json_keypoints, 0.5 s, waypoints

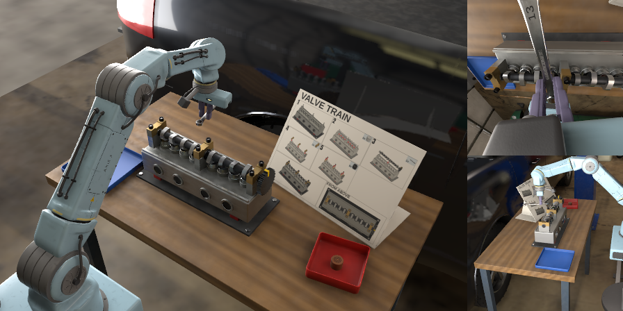R 660 61 238, -4 8 -100, 20 -98 -8, 12. Base. Camera -224 -666 1030, 63 44 -64, 57 -82 0
{"arm": {"points": [664.4, 51.6, 357.5, 656.8, 76.4, 239.2, 663.1, 45.5, 236.6]}, "base": [0.0, 0.0, 0.000]}

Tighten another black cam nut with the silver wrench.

{"arm": {"points": [661.7, -62.2, 356.1, 642.2, -50.2, 237.8, 655.6, -65.0, 235.8]}, "base": [-0.1, -0.3, -0.001]}
